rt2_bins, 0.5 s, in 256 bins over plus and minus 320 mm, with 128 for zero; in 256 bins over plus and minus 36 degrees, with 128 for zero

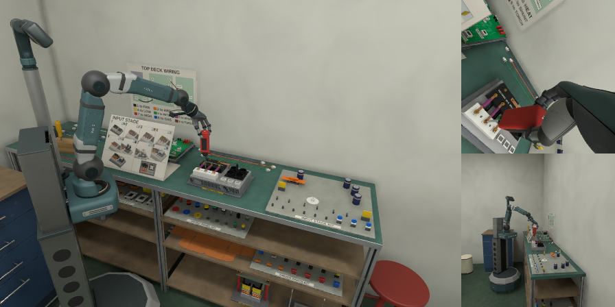R 604 41 279, 18 -35 -92, 82 57 -6, 39, tips 16 17 124, 24 67 125, 7 73 125. Base. Camera 14 -1179 867, 46 76 -45, 86 -50 4

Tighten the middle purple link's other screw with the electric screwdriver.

0 127 133 131 116 128 150 192 128 128 128 128 128 128 128 128 128 128 128 128
